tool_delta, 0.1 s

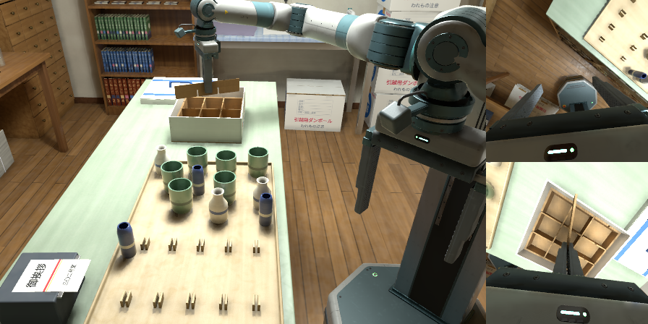R -117 491 1256, 0 100 -1, -33 1 94, 3. L 234 375 430, 0 100 0, -68 0 73, 128. Base. Camera 632, 0 53 85, 100 0 0

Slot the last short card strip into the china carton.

R471567502499500514497 L500500500500500500500 B500500500
